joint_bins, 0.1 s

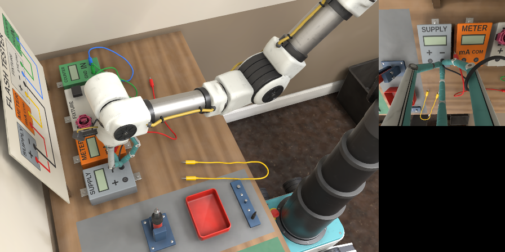R joints 31 -2 -9 72 3 -103 129, 611 -191 84, 1 0 -100, -49 -87 0, 0, tips 0 -4 200, 9 2 200, -4 3 199. Torso joints 525. Base. Camera 619 300 981, -21 -51 -84, -95 31 5

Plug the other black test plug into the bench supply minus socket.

128 128 128 129 128 128 128 20 128 118 129 138 134 130 118 135 130 128 128 128 128
